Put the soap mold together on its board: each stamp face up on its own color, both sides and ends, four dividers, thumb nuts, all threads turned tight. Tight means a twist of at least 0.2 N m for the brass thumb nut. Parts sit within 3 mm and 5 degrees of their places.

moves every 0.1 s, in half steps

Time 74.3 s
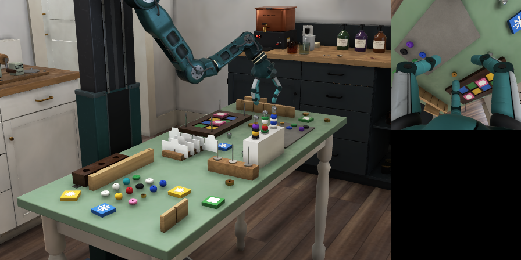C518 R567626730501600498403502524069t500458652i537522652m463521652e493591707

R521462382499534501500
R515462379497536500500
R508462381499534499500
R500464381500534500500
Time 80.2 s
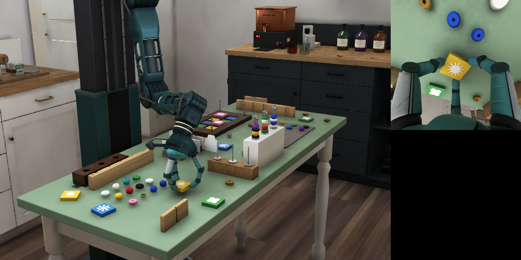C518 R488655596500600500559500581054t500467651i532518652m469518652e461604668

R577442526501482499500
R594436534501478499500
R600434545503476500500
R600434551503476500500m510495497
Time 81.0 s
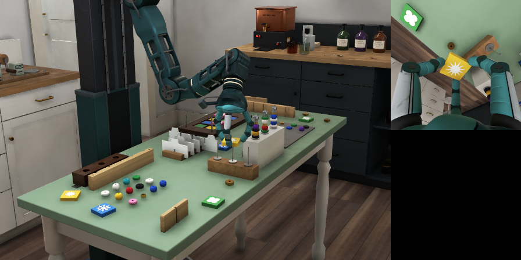C518 R529627616501600501528499596054t500467651i532518652m469518652e481599665

R592434563494472492500m510495497
R592432560490470490500m510495497
R589438568490468490500m510495497
R584450580493470490500m510495497
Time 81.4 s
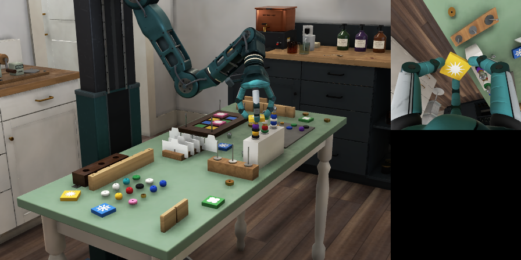C518 R549612630507600495506504600054t500467651i532518652m469518652e493594669

R573470597497472494500m510495497
R562488612500472497500m510495497
R554498620503474497500i490495497m510496497
R546500623503476497500i490495497m510496497
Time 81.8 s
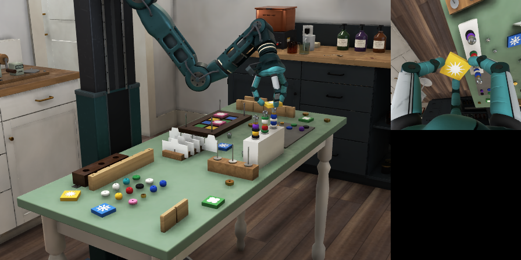C518 R565608653511599496485505599054t500467651i532518652m469518652e500591679

R536500625503476497500i490495497m510496497
R527500628504474498500i490495497m510496497
R519502631504474498500i490495497m510496497
R511510631504478498500i490495497m510496497
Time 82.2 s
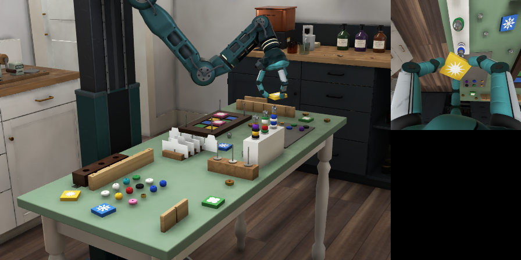C518 R572608681512599500466504594054t500467651i532518652m469518652e502589691

R495524627506480503500i490496497m510496497
R482538624507482507500i490496497m510496497
R469546620506484508500i490496497m510496497
R462548616506484508500i490496497m510496497
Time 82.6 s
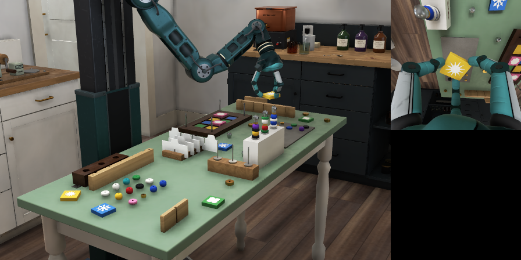C518 R569615709508600505454499589054t500467651i532518651m469518652e499589702

R455548614504484510500i490496497m510496497
R448548613503484511500i490496497m510496497
R439548611502486510500i490496497m510496497
R435548606502486510500i490496497m510496497
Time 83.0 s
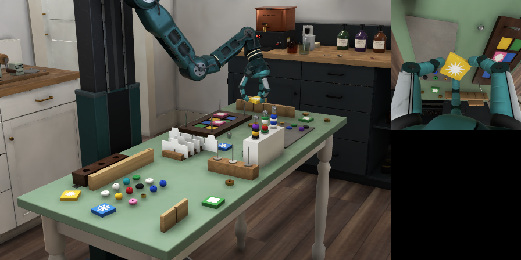C518 R559625731500600508445494583054t500467651i532518651m469518652e494589711

R432548604500484508500i490496497m510496497
R432546604500482506500i490496497m510496497
R429546604502480504500i490496497m510496497
R428546602503478503500i490496497m510496497
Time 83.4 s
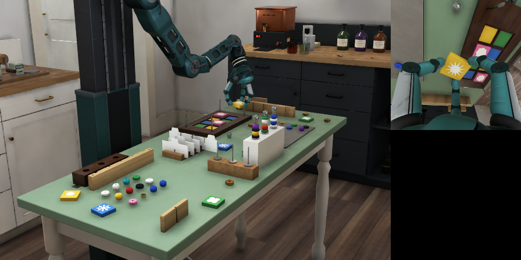C518 R543636756493600507434490574054t500467651i532518651m469518652e487588720

R425544597503478500500i490496498m510496497
R422544591503480500500i490496498m510496497
R423540578501482501500i490496497m510496497
R428536567501484501500i489496497m510496497
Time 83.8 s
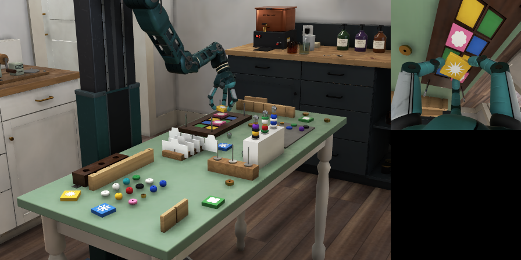C518 R526646776492599506423489563054t500467651i532518652m469518652e480587729

R442532552501486501500i489496497m510496497
R454530539501490501500i489496497m510496497
R472524523501494501500i489496497m511496497
R486520512i489496497m511496497
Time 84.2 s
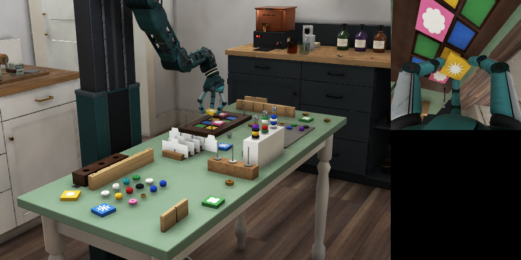C518 R516651784490599506419489557054t500467651i532518652m469518652e476585734

R494512506i489496497m511497497
Ri489496497m511497497
R499502501i489496497m511497497
Ri489496497m511497497
Ri489496497m511497497
Ri489496497m511497497
R500504503i489496497m511497497
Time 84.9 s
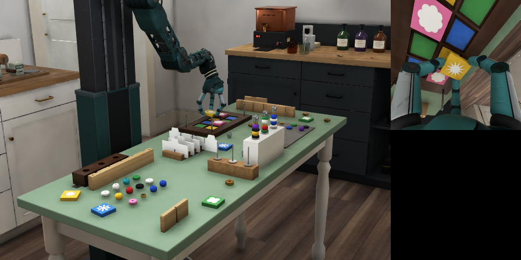C518 R515653785490599507418488556054t500467651i532518652m469518652e476584734

Ri489496497m511497497
Ri489496497m511497497
Ri489496497m511497497
Ri489496497m511497497
Ri489496497m511497497
Ri489496497m511497497
Ri489497497m511497497
Ri489497497m511497497
Ri489497497m511497497
Ri489497497m511497497
Ri489497497m511497497
Ri489497497m511497497
R499508501i489497497m511497497
R499516501499498499500i489497497m511497497
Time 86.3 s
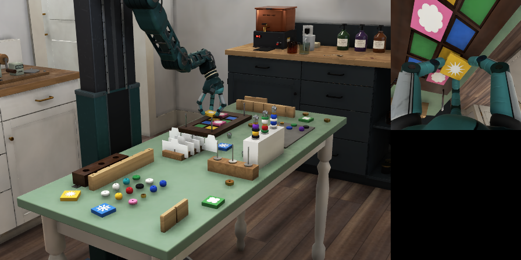C518 R515653785490599507418488556054t500467651i532518652m469518652e476584734

R497518503i489497497m511497497
R497518503i489497497m511497497
R497516503i489497497m511497497
R500512503i489497497m511497497
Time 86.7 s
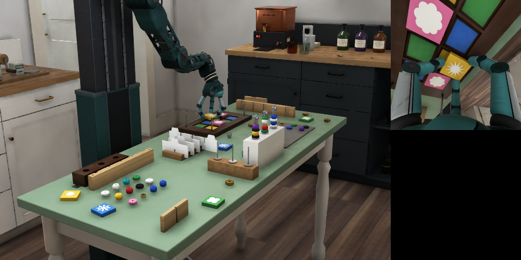C518 R515657785490599506418489556054t500467651i532518652m469518652e476584735

Ri489497497m511497497
Rt500503499i489497497m511497497
Ri489497497m511497497
Ri489497497m511497497
Ri489497497m511497497
Ri489497497m511497497
Ri489497497m511497497
Ri489497497m511497497
Ri489497497m511497497
R497504503t500502500i494498499m506499499
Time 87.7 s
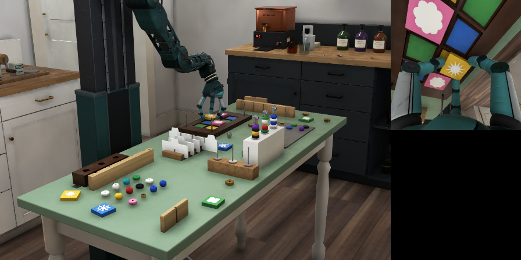C518 R515657785490599506418489556054t500467651i532518652m469518652e477583735

Rt500499500i499500500m501500500
Ri501500500m499500500
Rt500498500i501501500m499501500
Ri501501500m499501500
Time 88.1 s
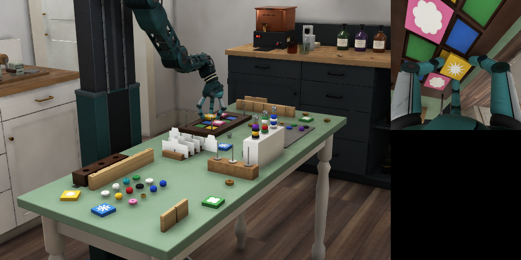C518 R515657785491599506418489556057t500465651i533519652m468519652e477583735

hold
Rt500499500
hold
hold
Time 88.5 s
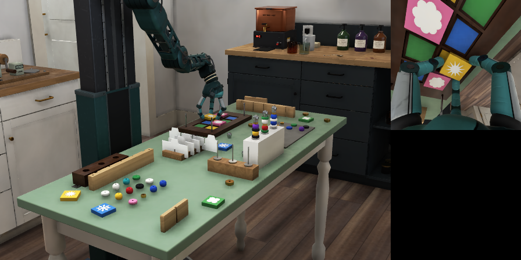C518 R515657785491599506418489556059t500464651i534519652m467519652e476583735

R497502503
R496500504
R494496506
R494488506
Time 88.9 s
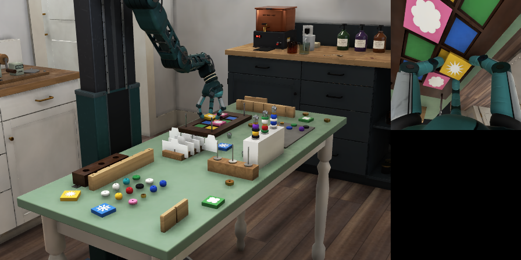C518 R515657785491599506418489556059t500464651i534520652m467519652e476583735

R496478504
R493478499494500497500t500498500
R488484492487500496500t500497501m499501500
R481492491481500493500
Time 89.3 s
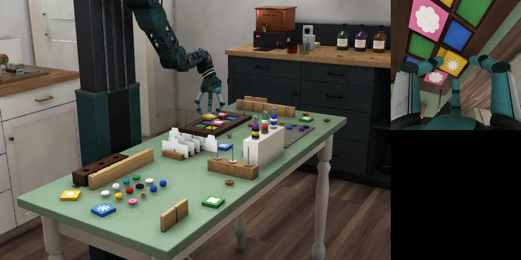C518 R513652784492600502418493556060t500462651i534519652m467519652e475584736

R473500491477498492500t500498501
R469504492474498492500
R470508494476500494500
R479510496483500495500
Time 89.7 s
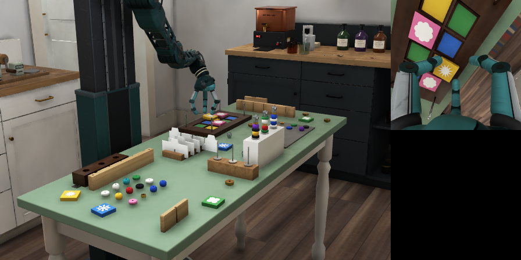C518 R507652782498599484417507556062t500460652i534519652m466520652e472579742

R493514499
R504514498
R513510495
R515506493
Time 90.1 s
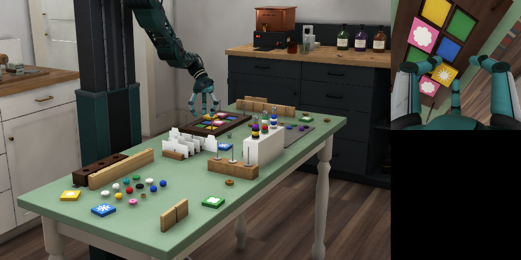C518 R508654780499598481417510555062t500460652i534519652m466520652e472577744

R517504491
R515504493
R514504494
R508504497
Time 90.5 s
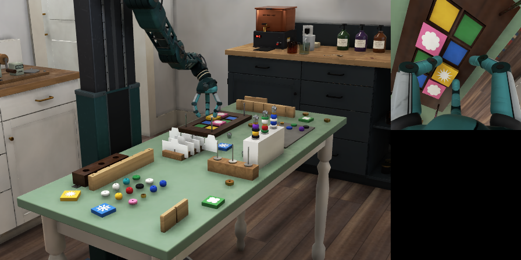C518 R511654778499598481417510555062t500460652i534519652m466520652e473579741

R506504500
R501502501
R496496504503500500500
R492490506507500498500i501500501m500500501
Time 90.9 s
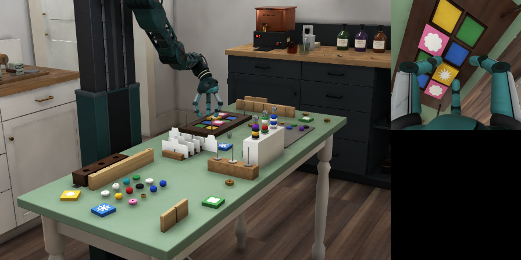C518 R512653777499598482417509555062t500460652i534519652m466520652e473580740

R489486506510500498500
R492488506508500500500
hold
R497502503
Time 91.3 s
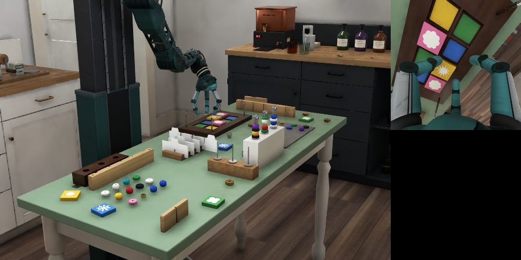C518 R510650778499599488417506556063t500460652i535520653m466520653e471585736

hold
hold
hold
hold
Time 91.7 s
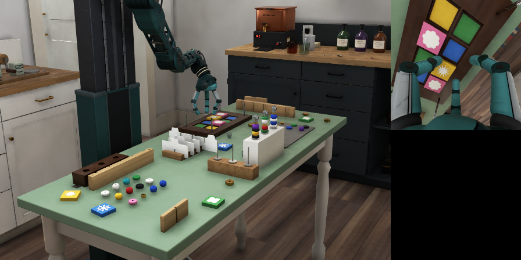C518 R510650778499599487417506556063t500460652i535520653m466520653e471585736

R511492494501502499500t500497500i503501500m497502500
R528482485501506499500
R549476469500510500500
R568472452500514500500
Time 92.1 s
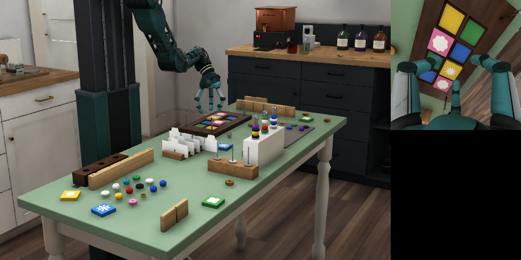C518 R516647774499599488419506559068t500458652i537521653m463521653e474586733

R585464431500518500500
R594458418501522499500
R595454408501522499500
R592454403503520497500
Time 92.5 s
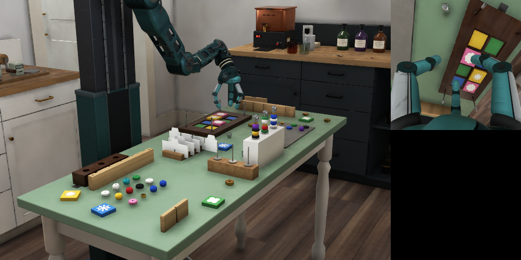C518 R536637757498599490429505571069t500458652i537521653m463522653e483588725

R589454400503518494500
R585454396501516493500
R576454390500516494500
R568452385500518494500
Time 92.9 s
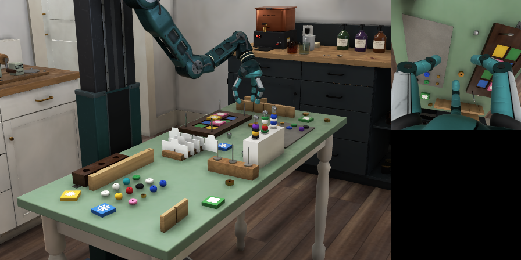C518 R555627734500600492440506579069t500458652i537521653m463522653e492589715

R559452380498518493500
R552452376498518493500
R541452373498518493500
R532454370497520494500
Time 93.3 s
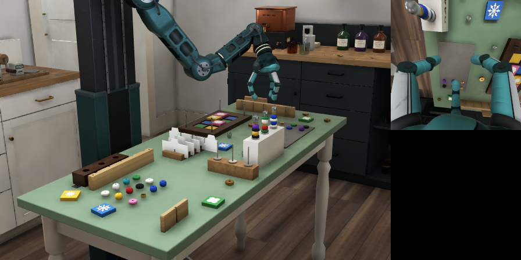C518 R567617710503600492450508586069t500458652i537521653m463522653e500588704

R519464367496522496500
R506474363497522497500
R492486360499524499500
R481494358499526501500
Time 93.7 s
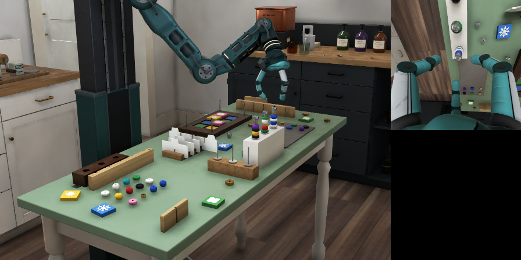C518 R570610676504599491467510594069t500458652i537521653m463522653e504588691

R468502359500528503500
R455506364503528503500
R443512369503528503500
R434516374502528504500
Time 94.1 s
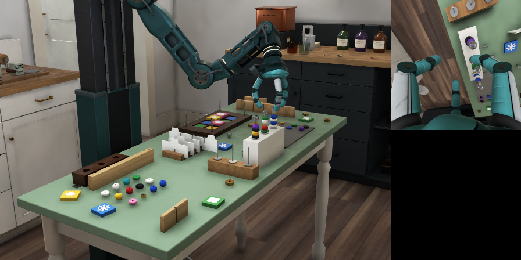C518 R563610648500600492485508599069t500458652i537521653m463522653e501590676

R422524382506530506500
R412532389506532506500
R409534392503530503500
R409532392500526500500
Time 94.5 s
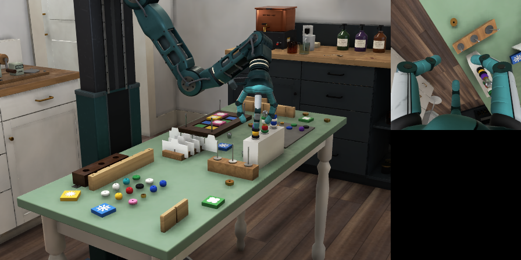C518 R543617620495600498511503599069t500458652i537521653m463522653e493593664

R404532395500524500500
R397530402500524500500
R390530410499526499500
R383530417499526499500
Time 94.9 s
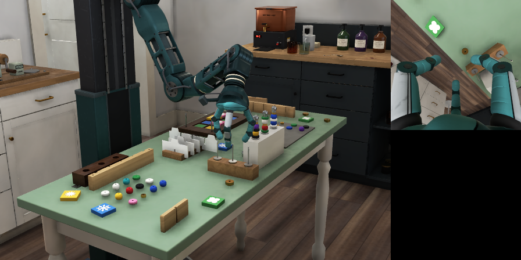C518 R522624597496600499529502596069t500458652i537521653m463522653e482596656

R376530427499524499500
R372532437499524499500
R367532445499526499500
R363532455499526499500
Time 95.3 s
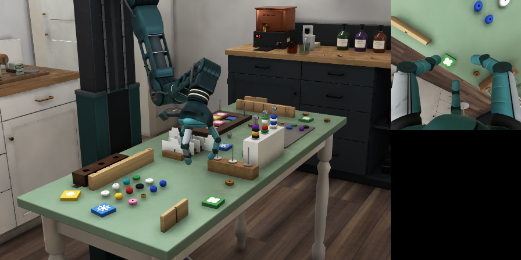C518 R494631583497600500547501588069t500458652i537521653m463522653e470598652

R362530465497526500500
R359532477499526501500
R358532487500524500500
R357532497499524499500
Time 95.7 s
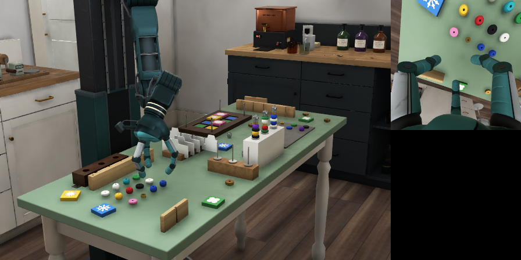C518 R464638576498600501563500578069t500458652i537521653m463522653e459600653

R356530507497526500500
R356532518499526501500
R359532529500526500500
R365532537499526499500
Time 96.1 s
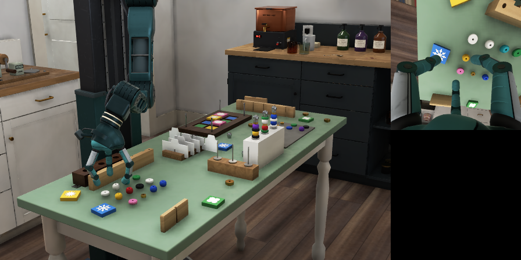C518 R436643579499600500575500566069t500458652i537521653m463522653e450602657

R377528543497524500500
R391526545499520501500
R413524542500516500500
R437518534500512500500
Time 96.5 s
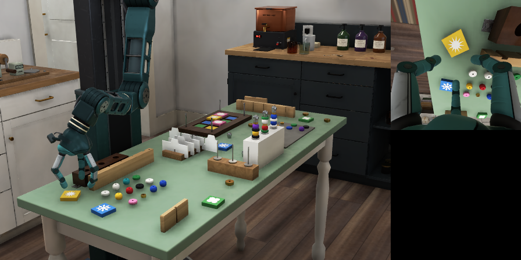C518 R409650588501600499586500551069t500458652i537521653m463522653e444603661

R465510519500508503500
hold
R499502501
R499502501500500500500
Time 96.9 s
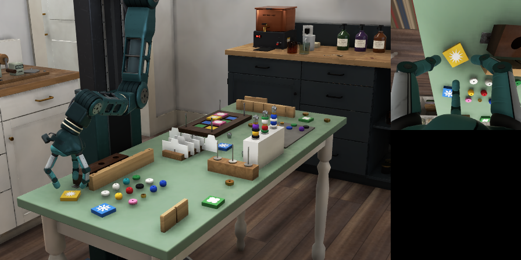C518 R405651591500600499588501548069t500458652i537521653m463522653e443603662

hold
R497502503
R490506507500502500500
R485512510
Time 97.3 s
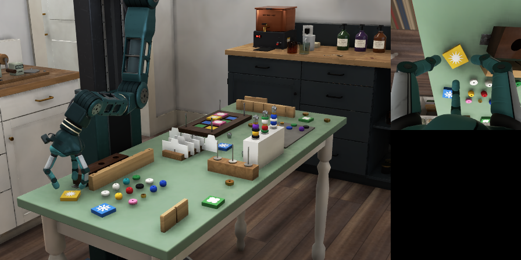C518 R404652591500600499588501548069t500458652i537521653m463522653e443603662

R489510509
hold
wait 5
R496500502
hold
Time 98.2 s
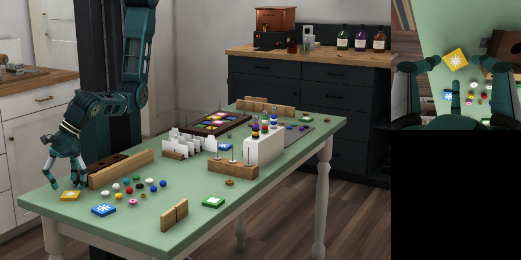C518 R403653592500600500588501547069t500458652i537521653m463522653e443603663

hold
hold
R497512500
R497522500
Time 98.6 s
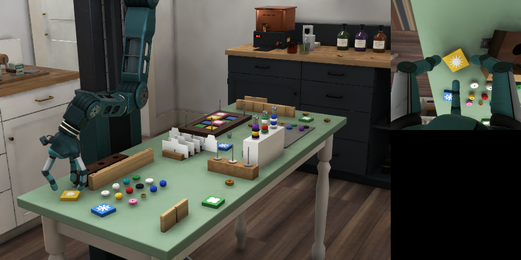C518 R403654592500600500588501547069t500458652i537521653m463522653e443603662

R497528500
R496528502
R497526503501500499500
R497524503t500503500i497498500m503498500
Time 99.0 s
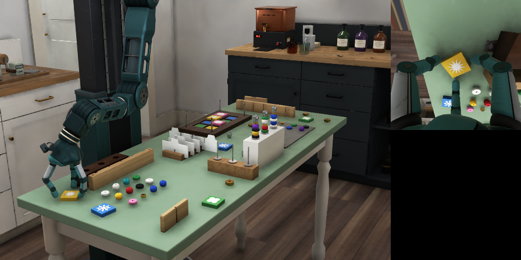C518 R403660592500600500588500547069t500458652i537521653m463522653e443603662

R499518501t500508500i492496500m508496500
R499510501t500506500i496498500m505497500
R499506501t500504499i494497498m506497498
Rt500506498i491495497m509495497
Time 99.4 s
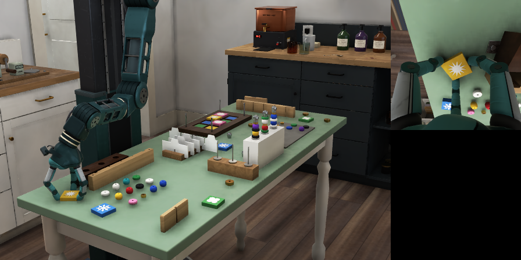C518 R402661592500600500588500547058t500463652i532518652m467519653e443603662

Rt500508497i489494496m512493496
Rt500508498i491495498m511494497
Rt500509498
hold
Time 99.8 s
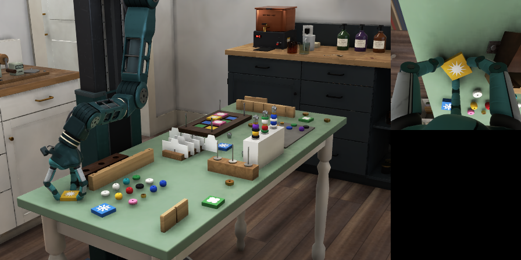C518 R402661592500600500588500547054t500464652i529517652m469518652e443603662

R499498501m511493497
R500484500
R508470497500498500500
R535466484500490500500
